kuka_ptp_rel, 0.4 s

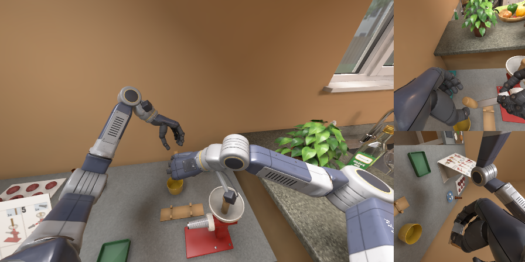R joints 23 86 -76 106 81 -52 -45, 437 99 343, 60 28 -75, -42 91 0, 16, tips 15 31 124, 21 62 125, 5 63 126, -12 56 122, -28 58 109. L joints 30 76 -36 69 84 -104 -8, 535 147 384, -31 -21 -93, -65 76 4, 39, tips 15 -20 124, 21 -74 126, 4 -74 126, -13 -75 122, -27 -76 109. Torso joints 701. Base. Camera 124 10 723, 84 9 -54, 11 -99 0

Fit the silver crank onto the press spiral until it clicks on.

R: PTP_REL {A1 1.20, A2 -1.02, A3 0.57, A4 -1.86, A5 0.06, A6 -0.03, A7 2.03}
R: GRIP(1.5)
R: SET_thumb({thumb_x 0.5, thumb_y -0.9, thumb_z 0.4})
L: PTP_REL {A1 -0.07, A2 0.02, A3 -0.01, A4 -0.08, A5 -0.04, A6 0.02, A7 -0.01}
L: GRIP(39.1)
